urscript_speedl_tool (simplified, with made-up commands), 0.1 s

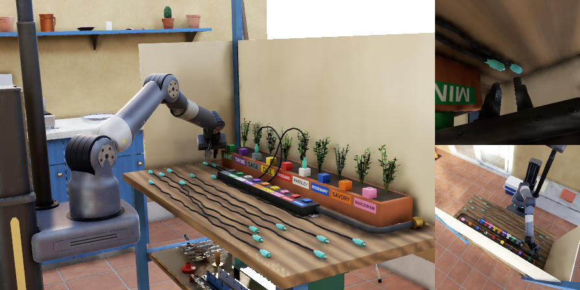R -44 454 2191, -8 71 70, -99 1 -12, 23. Base. Camera 505, -1 19 98, 100 4 0

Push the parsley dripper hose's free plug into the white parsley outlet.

speedl(in_tool([0.005, 0.004, 0.015, 0.00, 0.00, 0.00]), a=5)
rq_move(201)
set_base([0.000, 0.000, 0.00])
